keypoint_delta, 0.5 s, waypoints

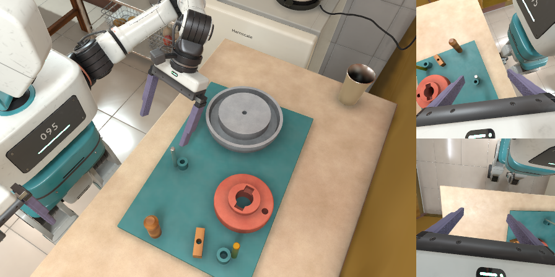R -347 614 155, 0 100 0, 55 0 84, 128. L -111 678 478, -33 87 -37, -76 -2 65, 128. Camera 1837, 0 84 54, 100 0 0

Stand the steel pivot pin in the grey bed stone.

R500500500500500500500500500 L490498453524521482575522569
